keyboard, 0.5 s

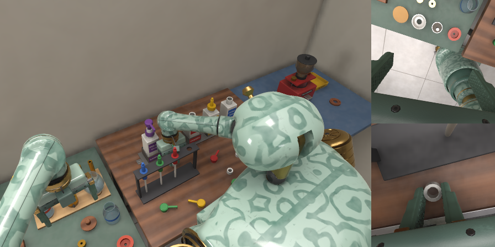R -33 976 749, 10 98 -17, -85 -1 -52, 24. L -274 664 361, 0 100 0, 79 0 61, 110. Base. Camera 993, 1 71 71, 100 -2 0

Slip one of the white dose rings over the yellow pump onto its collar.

R> d6 r45 w8 x5
